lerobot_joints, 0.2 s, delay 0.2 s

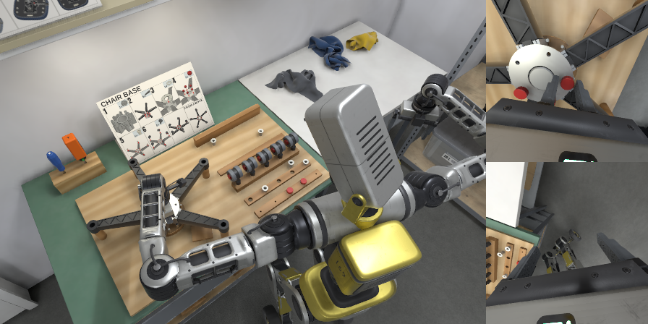R joints 134 89 -109 122 -75 111 -110, 300 -380 257, 0 0 -100, -57 -82 0, 110. L joints 61 98 -69 105 92 -82 -74, 319 502 116, 0 0 -100, -99 -15 0, 32. Torso joints 373. Base. Camera -231 401 1124, 55 -18 -81, -31 -95 -1
{"right_j1.pos": 134.0, "right_j2.pos": 89.1, "right_j3.pos": -108.8, "right_j4.pos": 122.0, "right_j5.pos": -75.3, "right_j6.pos": 110.9, "right_j7.pos": -109.5, "right_grip.pos": 100, "left_j1.pos": 61.0, "left_j2.pos": 98.2, "left_j3.pos": -68.5, "left_j4.pos": 104.9, "left_j5.pos": 92.0, "left_j6.pos": -81.7, "left_j7.pos": -74.2, "left_grip.pos": 29, "t1.pos": 373.4, "forward.pos": 0.0, "left.pos": 0.0, "turn_left.pos": 0.0}

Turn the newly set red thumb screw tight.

{"right_j1.pos": 134.0, "right_j2.pos": 89.1, "right_j3.pos": -108.8, "right_j4.pos": 121.9, "right_j5.pos": -75.3, "right_j6.pos": 110.9, "right_j7.pos": -109.5, "right_grip.pos": 100, "left_j1.pos": 64.0, "left_j2.pos": 97.6, "left_j3.pos": -71.0, "left_j4.pos": 104.7, "left_j5.pos": 91.4, "left_j6.pos": -82.8, "left_j7.pos": -19.0, "left_grip.pos": 29, "t1.pos": 373.4, "forward.pos": 0.0, "left.pos": 0.0, "turn_left.pos": 0.0}
